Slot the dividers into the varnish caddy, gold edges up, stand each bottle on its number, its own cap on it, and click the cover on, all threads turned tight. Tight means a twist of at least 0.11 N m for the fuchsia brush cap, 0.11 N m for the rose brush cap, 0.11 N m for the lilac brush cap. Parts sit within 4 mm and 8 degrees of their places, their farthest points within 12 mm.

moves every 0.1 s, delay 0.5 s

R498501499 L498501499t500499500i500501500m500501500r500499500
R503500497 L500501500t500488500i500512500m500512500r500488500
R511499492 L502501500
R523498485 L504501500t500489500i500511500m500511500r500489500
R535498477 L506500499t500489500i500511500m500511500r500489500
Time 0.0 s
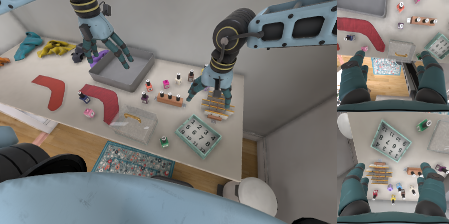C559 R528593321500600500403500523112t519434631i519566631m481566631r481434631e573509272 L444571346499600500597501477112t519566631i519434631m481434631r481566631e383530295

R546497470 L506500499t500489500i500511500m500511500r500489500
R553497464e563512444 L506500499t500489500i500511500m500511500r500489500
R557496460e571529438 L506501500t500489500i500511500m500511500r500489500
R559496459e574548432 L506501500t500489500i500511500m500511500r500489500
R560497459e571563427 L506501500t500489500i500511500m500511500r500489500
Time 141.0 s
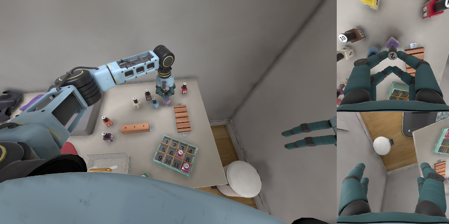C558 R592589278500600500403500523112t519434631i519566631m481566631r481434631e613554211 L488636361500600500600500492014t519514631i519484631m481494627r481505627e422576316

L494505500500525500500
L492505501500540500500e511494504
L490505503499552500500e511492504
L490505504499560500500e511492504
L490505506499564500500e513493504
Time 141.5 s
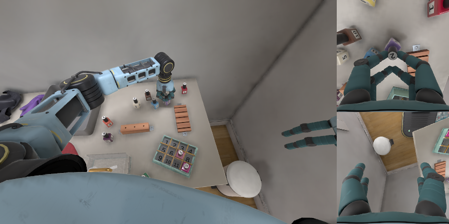C558 R592589278500600500403500523112t519434631i519566631m481566631r481434631e613554211 L488643361500600500600500492014t519514631i519484631m481494627r481505627e424578315

L492505507499566500500e516494504
L493504508499566500500e518494504
L495504509499566500500e520494504
L496504510500566500500e521494504
L498504510500567500500e524494504
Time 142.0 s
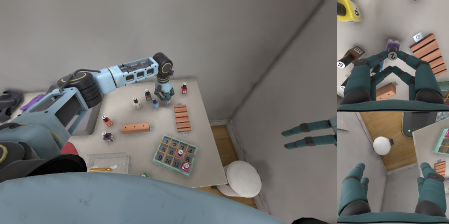C558 R592589278500600500403500523112t519434631i519566631m481566631r481434631e613554211 L486643363500600500582500443014t519514631i519485631m481494627r481505627e423576316

L500505509500567500500
L502504508500566501500
L504504508500566501500
L506504506500566501500
L507504505500566500500
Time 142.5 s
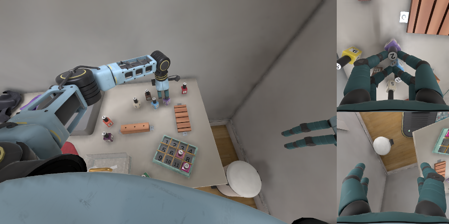C558 R592589278500600500403500523112t519434631i519566631m481566631r481434631e614554211 L484643366500600500507500400014t519514631i519485630m481494627r481505627e423574317

L507504503500566500500
L508504502501567500500e528495502
L508504500501567500500e526494501
L508504498501567500500
L508504496501566500500
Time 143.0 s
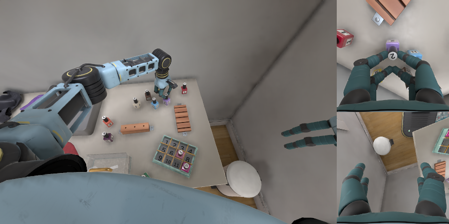C558 R592590278500600500403500523112t519434631i519566631m481566631r481434631e613554211 L486644370500600500426500433014t519514631i519484630m481494627r481505627e428573317

L507504494501566500500
L506504493500566500500
L505504491500566500500
L504504490500566500500e514497500
L502504489501566500500e511495502
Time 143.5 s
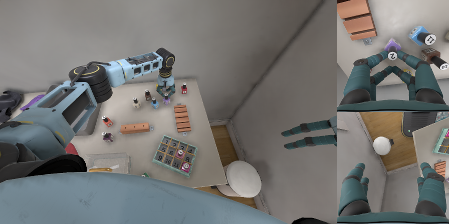C558 R592590278500600500403500523112t519434631i519566631m481566631r481434631e613554211 L489644371500600500401500516014t519514631i519484630m481494627r481505627e433572318

L500504489500567500500
L499504489500566500500
L497504489500562499500
L495504490500557499500
L495504492500550499500
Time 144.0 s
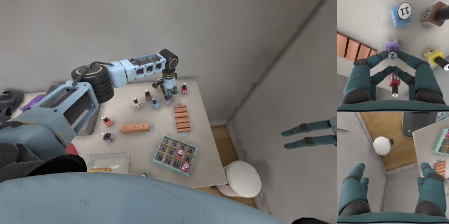C558 R592590278500600500403500523112t519434631i519566631m481566631r481434631e613554211 L493644369500600500451500587014t519514631i519484630m481494627r481505627e434572318

L495504493500541500500
L496504495500527500500
hold
hold
L498504499499503499500
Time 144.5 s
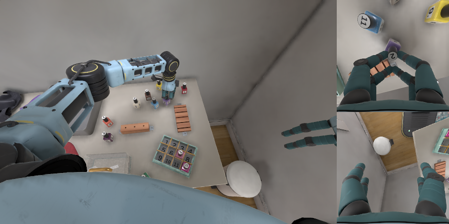C558 R592589278500600500403500523112t519434631i519566631m481566631r481434631e613554211 L493644365500600501535500594014t519514631i519484630m481494627r481505627e431570318

hold
hold
L498504499
hold
hold
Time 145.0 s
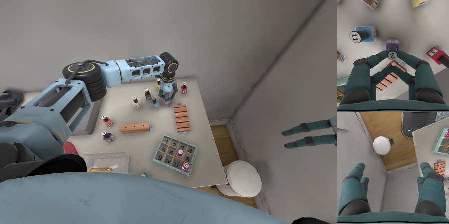C558 R592589278500600500403500523112t519434631i519566631m481566631r481434631e613554211 L492644363500600501566500575014t519514631i519484630m481494627r481505627e429570318

L498501499
L498498499500498500500
L499497501500488500500
L501498503500475500500e521495501
L502498505500459500500
R497499500500500500500 L502499507500446500500
L500500508500438500500
L499501509500435500500
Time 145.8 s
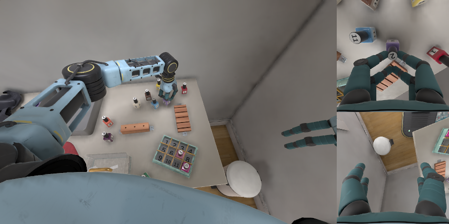C558 R592589278500600500403500523112t519434631i519566631m481566631r481434631e613554211 L492644363500600500567500575014t519514631i519484631m481494627r481505627e429570318

L497501509500434500500
L495501508500434500500e523499499
L493501508500433500500e520498498
L491501507500434500500e518498499
L491500505500437500500e516499499
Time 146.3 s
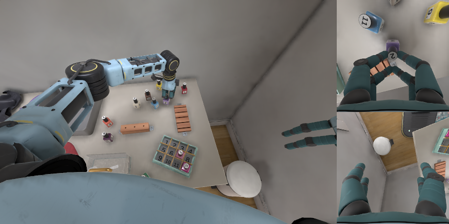C558 R592589278500600500403500523112t519434631i519566631m481566631r481434631e613554211 L493643366500600500518500598014t519514631i519484631m481494627r481505627e431570318

L491500504500442500500e513499498
L491501502501451500500e512499500
L492502501500460500500
L494505500500473500500
L496509499500487500500
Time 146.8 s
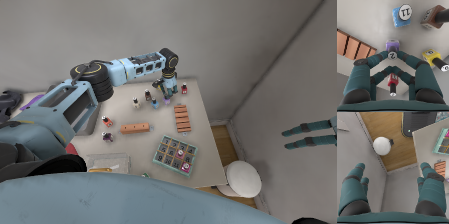C558 R592589277500600500403500523112t519434631i519566631m481566631r481434631e613554211 L492643369499600500433500574014t519514631i519484631m481494627r481505627e434571318

L499508498500506500500
L502506497500524500500
L505506496500542500500
L506506495500555500500
L506506493500562499500
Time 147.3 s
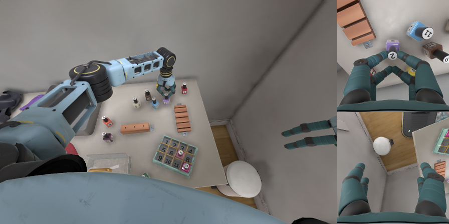C558 R592589277500600500403500523112t519434631i519566631m481566631r481434631e613554211 L489643371499600500402499519014t519514631i519484631m481494627r481505627e433571318

L506506491500566499500e516497500
L504506490500567499500
L503506489501568500500
L501506488501568500500
L499506488500568499500
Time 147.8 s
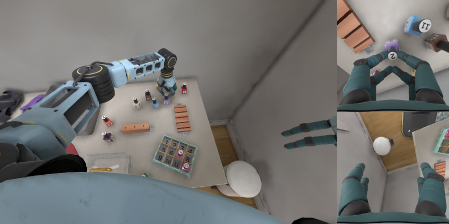C558 R592589278500600500403500523112t519434631i519566631m481566631r481434631e613554211 L491644371499600500412500548014t519514631i519485630m481494627r481505627e435572318

L497506488500565499500
L496506489500560499500
L495506491500551499500e507497502
L495506493499542500500
L496506495499528500500
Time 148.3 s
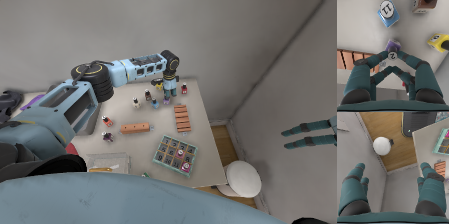C558 R592589278500600500403500523112t519434631i519566631m481566631r481434631e613554211 L493644368499600500483499599014t519514631i519485630m481494627r481505627e434571318

hold
R498500502
hold
hold
hold
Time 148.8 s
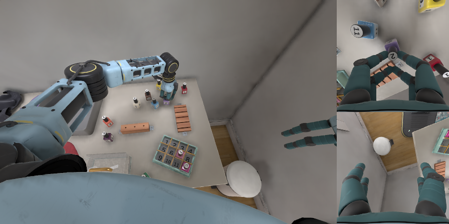C558 R592589278500600500403500523112t519434631i519566631m481566631r481434631e614554212 L493644364500600501556499583014t519514631i519485630m481494627r481505627e430570319

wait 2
L498496498499499499500
L498487498499495499500
L498479495500482499500
L499474490500468499500
L499474483500454500500
L499477477500445500500e501490502
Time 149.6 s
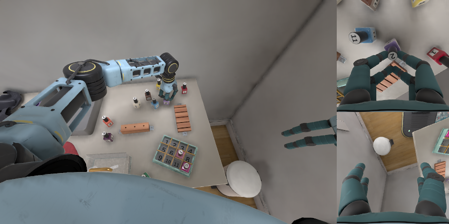C558 R592589278500600500403500523112t519434631i519566631m481566631r481434631e614554212 L492644364499600501566500575014t519514630i519485630m481494627r481505627e430570319

L499480472499440500500e501491502
L500483469499437500500
L499485467499436500500
L500486466499436500500
L499488465499437500500
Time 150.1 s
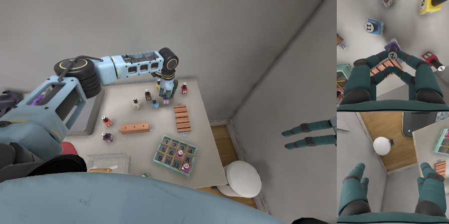C558 R592589277500600499403500523112t519434631i519566631m481566631r481434631e613554211 L492637361500600501542499591014t519514631i519484630m481494627r481505627e425567319

L500489465499437500500e506500501
L499490464499436500500e508499502
L500491464499436500500
L499491464499436500500
L499491464499436500500
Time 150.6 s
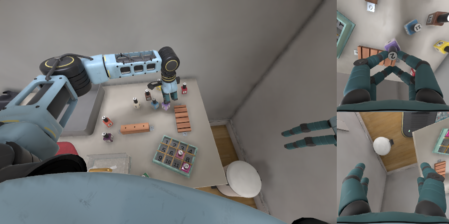C558 R592590278500600499403500523112t519434631i519566631m481566631r481434631e613554211 L493630349500600501460499592014t519514631i519484630m481494627r481505627e418566318

L499491465499436500500
L500491465499436500500
L500491465499436500500
L500491464499436499500e519505503
L499491464500436499500e520503504
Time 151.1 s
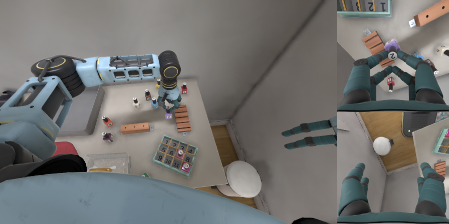C558 R592589278500600499403500523112t519434631i519566631m481566631r481434631e613554211 L494625335500600500404500528014t519514631i519485630m481494627r481505627e414566317

L499492464500436500500e522506504
L499493464499437500500e525508504
L499494465499437500500
L499497465499436500500
L499501465500437500500
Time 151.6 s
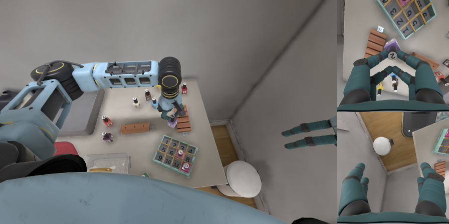C558 R592589278500600499403500523112t519434631i519566631m481566631r481434631e613554211 L494621321500600500417500444014t519514631i519485630m481494627r481505627e413569316

L499506469500441500500
L499510474500448499500
L499512483500459499500
L498512490499471500500
L498509496499483500500
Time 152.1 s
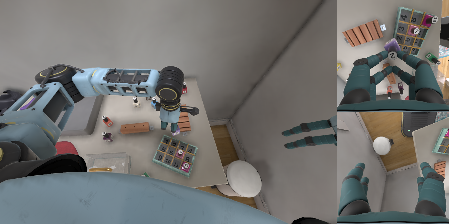C558 R592589278500600499403500523112t519434631i519566631m481566631r481434631e613554211 L495617307500600500489500401014t519514631i519485630m481494627r481505627e413572315

hold
hold
hold
L498502500500499500500
hold
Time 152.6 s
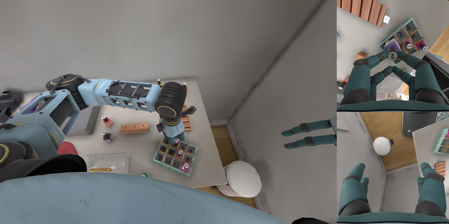C558 R592589278500600500403500523112t519434631i519566631m481566631r481434631e613554211 L495620298500600501553500415014t519514631i519485630m481494627r481505627e415578314

hold
hold
Li500530484
hold
L498507500
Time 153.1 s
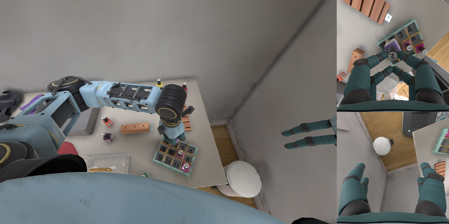C558 R592589278500600499403500523112t519434631i519566631m481566631r481434631e613554211 L495621297500600500559500419014t519514631i519485630m481494627r481505627e416579313

L498517499
L498526499500499500500
L498531499
L497532500e520508500
L498530500500500500500e520508500
L498527500
L498525500
L498519500
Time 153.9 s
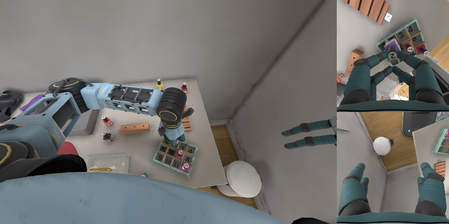C558 R592589278500600500403500523112t519434631i519566631m481566631r481434631e613554211 L495625297500600500560500420014t519514631i519484630m481494627r481505627e415580313

L498512500
hold
hold
hold
hold
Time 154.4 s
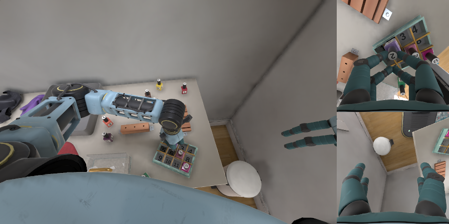C558 R592590278500600499403500523112t519434631i519566631m481566631r481434631e613554211 L495637297499600500560500420014t519514631i519484630m481494627r481505627e415583311

L498507500t500475487i500539474m500527481r500474481
L498513500500501500500t500473486i500541471m500529479r500472479
L498515499
L498513500500502500500r500471478
L497508501500512499500
L496507503500524499500
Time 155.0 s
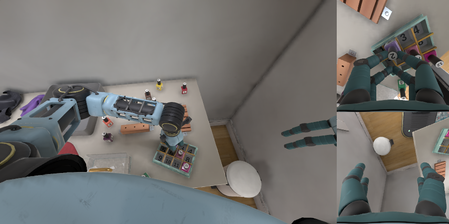C558 R592590278500600499403500523112t519434631i519566631m481566631r481434631e613554211 L495640297499600500560500420014t519514631i519484630m481494627r481505627e415584310

L495507506500540500500
L495506508500552501500e520488512
L496506510500559501500e521485513
L497506511499563501500e523485513
L499506511499564501500e524486512
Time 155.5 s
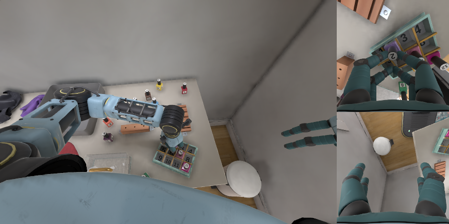C558 R592590278500600500403500523112t519434631i519566631m481566631r481434631e614554211 L496643297500600500557500418013t519514630i519485630m481495627r481504627e415585310

L501506510500565501500e526487511
L503506509500565501500e528488511
L504506509500565501500e530489510
L505506507500565501500e531489510
L506506506500564500500e532489509
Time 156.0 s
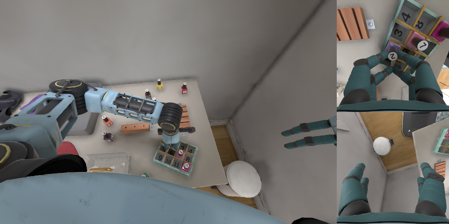C558 R592590278500600500403500523112t519434631i519566631m481566631r481434631e614554211 L495643300500600501494501400013t519514630i519485630m481495627r481504627e415579313

L508506504501564500500
L508506503501564500500
L508506500501565500500
L508506499501564500500
L507506497501561500500
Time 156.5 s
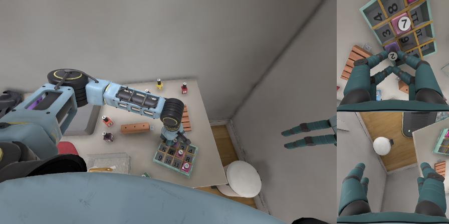C558 R592589278500600500403500523112t519434631i519566631m481566631r481434631e614554211 L497643304500600500419500441013t519514630i519485630m481495627r481504627e417573316

L506506496501556500500e534493504
L504506496501549500500e531492504
L503506496501540500500
L501506497500527500500
hold
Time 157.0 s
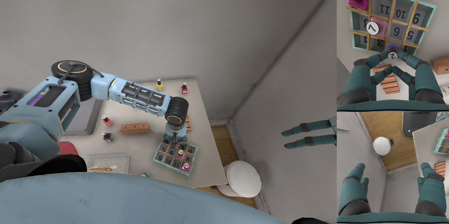C558 R592589278500600500403500523112t519434631i519566631m481566631r481434631e614554211 L500643305500600500403501525013t519514630i519485630m481495627r481504627e422569318

L497506499500507499500
hold
hold
hold
Lt497473486i501541471
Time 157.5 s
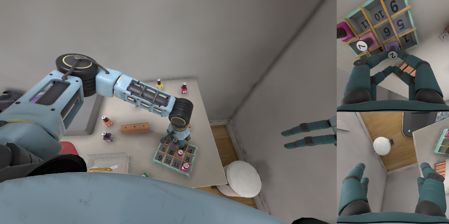C558 R592589278500600500403500523112t519434631i519566631m481566631r481434631e613554211 L503643303500600500436500576013t521514630i519485630m481495627r481504627e427565320

Li501541471
Li502541471
Li502541471
Li502541471
Li502541471
Li502541471
L497506500500495500500i502541471
L496506501500488500500i502541471
L495506501501484500500i503541471
L495505502501483499500i503541470
L495503501501484499500i503541470
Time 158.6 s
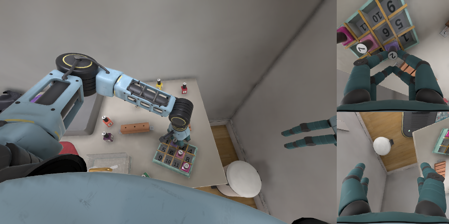C558 R592589278500600500403500523112t519434631i519566631m481566631r481434631e613554212 L503643303500600500439500580013t521514630i519485630m481495627r481504627e427565320

L495502501500485499500i503541470
L495501501500483500500i503541471
L495502502500480500500i503541471
L495502501500484500500i503541471
Li503541471
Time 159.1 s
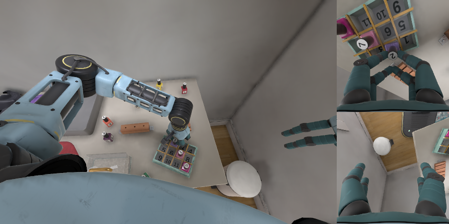C558 R592589278500600500403500523112t519434631i519566631m481566631r481434631e613554211 L503643304500600500427500568013t520514630i519485630m481495627r481504627e426566319

Li503541471
L497502501501498500500i503541471
Li503541471
Li503541471
Li503541471
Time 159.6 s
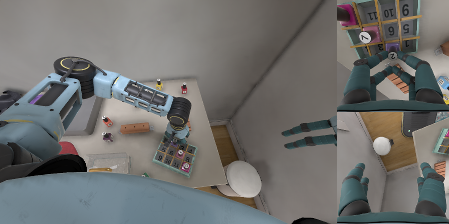C558 R592589278500600500403500523112t519434631i519566631m481566631r481434631e613554211 L502643304500600500413500550013t518514630i519485630m481495627r481504627e424567319

Li503541471
Li503541471
Li503541471
Li503541471
Li502541471
L497502500500499499500i502541471
L497502500500494499500i502541471
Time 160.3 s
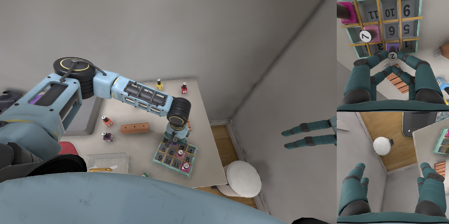C558 R592589278500600500403500523112t519434631i519566631m481566631r481434631e613554211 L501643304500600500412500547013t518514630i519485630m481495627r481504627e424567319

L496502501500490500500i502541471
L496502501500491500500i502541471
L497502500500494500500i502541471
Li502541471
Li502541471
Li502541471
Li502541471
Lt501473486i502541471
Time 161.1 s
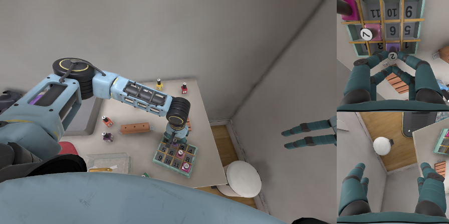C558 R592589278500600499403500523112t519434631i519566631m481566631r481434631e613554211 L501643304500600500409500541013t518514630i519485630m481495627r481504627e423568319

Li502541471
Li502541471
L498502500i502541471
Li502541471
Li501541471
Lt500479490i501533480m500523485r500477485
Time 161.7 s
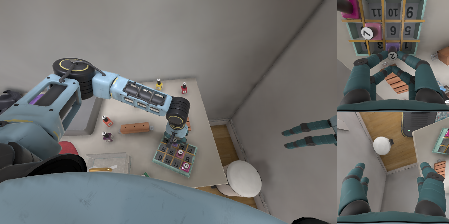C558 R592589278500600500403500523112t519434631i519566631m481566631r481434631e613554211 L501643304500600500408500538013t518514630i519485630m481495627r481504627e423568318

Lt500493497i501512495m500508496r500492496
Lt500501500i500499500m500499500r500501500
Lt500503500i500497500m500497500r500503500
Lt500505500i500495500m500495500r500505500
Lt500512500i500487500m500485502r500516502
Lm500484503r500517503
Lt500506500i500494500m500486502r500515502
Lm500492501r500509501
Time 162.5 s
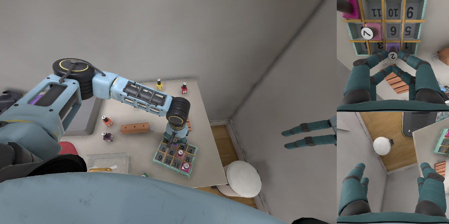C558 R592589278500600500403500523112t519434631i519566631m481566631r481434631e613554211 L501643304500600500408500538017t518516631i519483630m481493628r481506628e423568318

Lm500495501r500505501
Li500501501
hold
L498500500
L498491500
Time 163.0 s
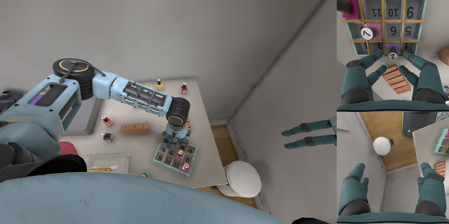C558 R592589278500600499403500523112t519434631i519566631m481566631r481434631e613554211 L501643304500600500408500538039t518528631i519472631m481477630r481523630e423568318

L496480502501498500500
L490469512504490499500
L482465526507481498500e496478504
L471469543510472498500
L463478557512466498500
L458487567513463499500
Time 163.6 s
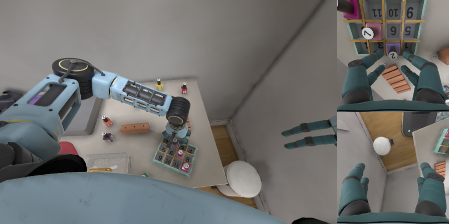C558 R592589278500600499403500523112t519434631i519566631m481566631r481434631e613554211 L501642304500600500408500538038t518527631i519473631m481474631r481527631e423568318

L456492571514462501500
L455495572514461502500
L455497573514461504500
L455497573514461505500e515493506
L456498574514461507500e524496509
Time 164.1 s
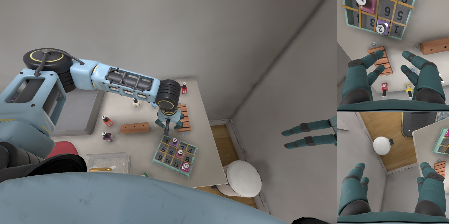C558 R592589278500600500403500523112t519434631i519566631m481566631r481434631e613554211 L492630319501599512400500508038t518527631i519473631m481474631r481527631e413561318

L456500574513461508500e531498511
L457504572512462509500e540502513
L462512564511464510500
L469520552509469509500
L479525534506478507500
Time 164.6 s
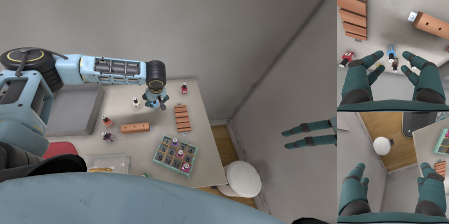C558 R592589278500600500403500523112t519434631i519566631m481566631r481434631e614554211 L475627348487596526410500456038t518527631i519473631m481474631r481527631e405558315

L488525518504487504500
L494519506
L498512501502498501500
hold
hold
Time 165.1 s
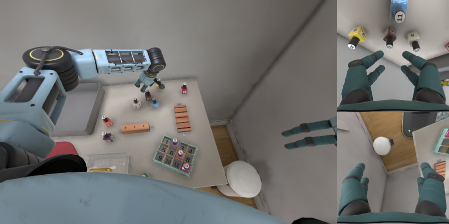C558 R592589278500600500403500523112t519434631i519566631m481566631r481434631e613554211 L460631374462589526442499419038t518527631i519473631m481474631r481527631e414560318

L499502499500500500500
hold
hold
L498511500t500489500i500512499m500511500r500489500
L498520500500499500500
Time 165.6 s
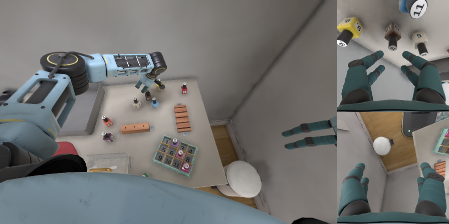C558 R592589278500600500403500523112t519434631i519566631m481566631r481434631e613554211 L458636377457587526449500414038t518527631i519473631m481474631r481527631e420564319

L498521500t500494501i500502500m500505500r500495500
L498515500t500496499i500508498m500508498r500492498
Lt500497500i500503500m500503500r500497500
Lt500494498i500509497m500509497r500491497
Lt500490496i500515494m500515494r500485494
Lt500486494i500521490m500519491r500481491
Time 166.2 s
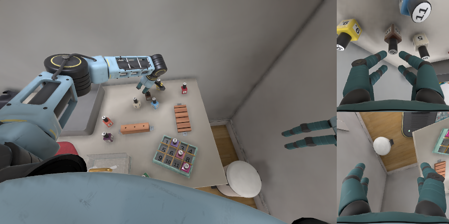C558 R592589278500600500403500523112t519434631i519566631m481566631r481434631e613554211 L458640377457587525449500414020t518518631i519482631m481482631r481519631e421565319

Lt500488495i500520491m500514493r500486493
Li500520492m500509496r500491496
L499500499i500518493
L499497499t501489496m500507497r500493497
L499489499i500517493
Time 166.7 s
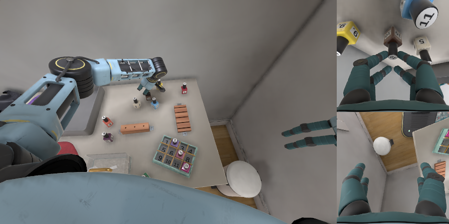C558 R592589278500600500403500523112t519434631i519566631m481566631r481434631e613554211 L458642377457587525450500414015t518515630i519484630m481493628r481507628e422567318

L499479499500498500500t500490496m500506497r500494497
L499465497500495500500t500491497i500516494
L501453493500491500500i500515494m500505498r500495498e511477506
L503444484500487500500
L507440473500485500500
L511448458500483500500t500491497i500514495m500504498r500495498
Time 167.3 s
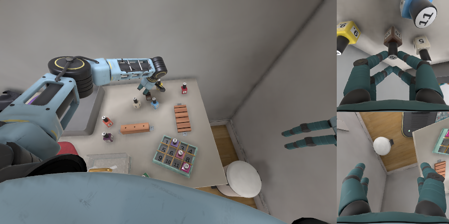C558 R592589278500600499403500523112t519434631i519566631m481566631r481434631e613554211 L458641377457587525450500414015t519515630i519484630m481494627r481506627e422566318

L515459446499483500500t500492497r500496498e511480503
Re497510491 L518474436499483500500i500513495e518477504
Re497509490 L519486430499483501500t500492498m500503499r500497499e524472504
L520494427499482501500e529470504
L519498426499482501500e534467503
